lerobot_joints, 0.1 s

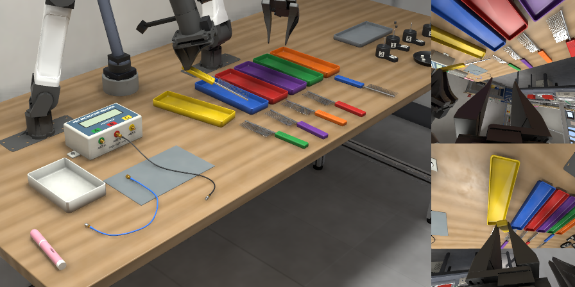R joints 59 14 84 63 91 27, 235 32 938, 17 26 -95, -54 83 13, 19. L joints -7 -11 107 65 53 -58, 339 260 972, 33 -57 -75, 85 52 -2, 42. Camera 1352 -1031 1606, -60 63 -50, 72 70 2
{"right_j1.pos": 59.4, "right_j2.pos": 14.2, "right_j3.pos": 84.5, "right_j4.pos": 63.2, "right_j5.pos": 90.6, "right_j6.pos": 27.1, "right_grip.pos": 25, "left_j1.pos": -7.0, "left_j2.pos": -11.2, "left_j3.pos": 106.9, "left_j4.pos": 65.2, "left_j5.pos": 52.7, "left_j6.pos": -58.4, "left_grip.pos": 56}

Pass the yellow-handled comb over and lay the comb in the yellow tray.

{"right_j1.pos": 60.7, "right_j2.pos": 15.9, "right_j3.pos": 80.8, "right_j4.pos": 69.0, "right_j5.pos": 92.0, "right_j6.pos": 35.7, "right_grip.pos": 12, "left_j1.pos": -7.0, "left_j2.pos": -11.2, "left_j3.pos": 106.9, "left_j4.pos": 65.2, "left_j5.pos": 52.7, "left_j6.pos": -58.4, "left_grip.pos": 56}
